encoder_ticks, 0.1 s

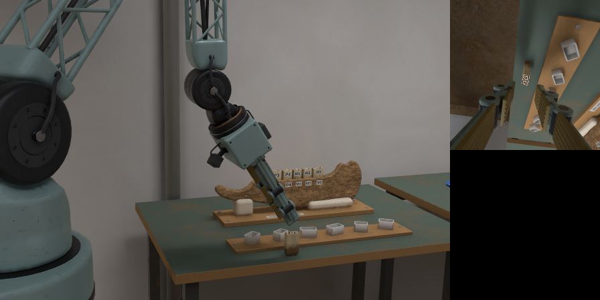R joints -40 38 140 41 -31 -3, 598 324 112, 55 2 -84, -2 100 0, 40. Torso joints 147. Base. Camera 88 -853 516, 29 93 -20, 96 -30 1
1596,2476,3638,2512,1695,2017,40,147,0,0,2048

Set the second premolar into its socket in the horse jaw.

1596,2480,3636,2513,1695,2016,40,147,0,0,2048
